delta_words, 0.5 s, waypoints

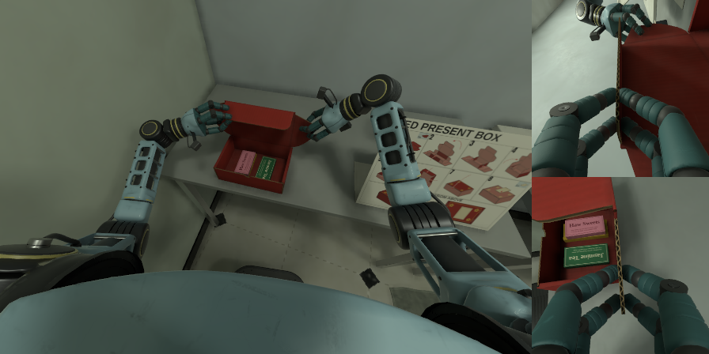R 135 412 437, -59 77 25, 38 -1 92, 0, tips 19 -6 131, 19 6 130, -19 9 131, -19 -4 130. L -120 362 455, 95 -11 28, 6 98 20, 0, tips 19 4 129, 19 -9 130, -19 -7 130, -19 6 130. Base. Head 8 58. Camera 1372, 0 85 53, 100 0 0

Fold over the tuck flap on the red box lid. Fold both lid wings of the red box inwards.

R right 0 tipaway 0t500524485i500467475m500465474r500531477 L right 2 down 23 away 10 tipaway 23 tipright 6t500483490i500532478m500530479r500471480
